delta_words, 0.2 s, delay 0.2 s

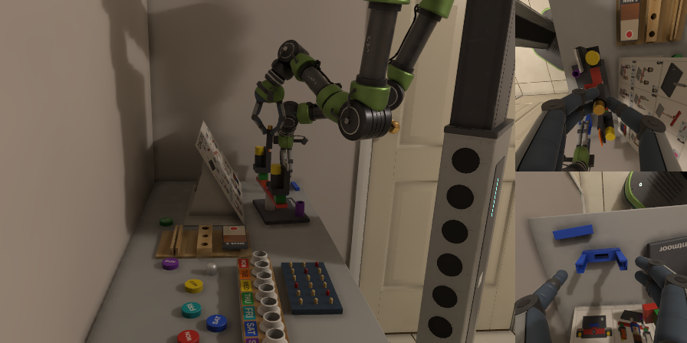R 113 484 1691, 0 100 0, 10 0 -100, 97, tips 0 -58 146, 12 56 147, -12 56 147. L 43 274 1400, 2 100 -1, -100 2 9, 9, tips 0 14 144, 12 -11 146, -12 -13 147. Base. Camera 578, 1 28 96, 100 -2 0

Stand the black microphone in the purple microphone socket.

R right 0 open 1t500500500i500500500m500500500 L right 92 down 79 away 12 cw 11 tipright 1 close 9t500487494i500510496m500512495 B500500500
